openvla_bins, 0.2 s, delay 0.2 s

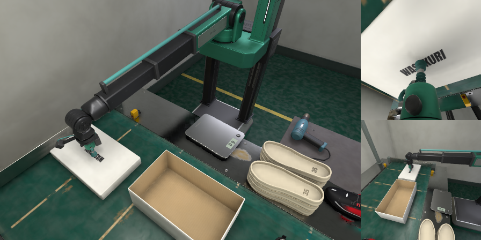R -344 138 897, 0 70 71, -56 -59 58, 0. Camera 1547, 0 -70 -71

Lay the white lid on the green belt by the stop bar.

128 128 128 128 128 128 255
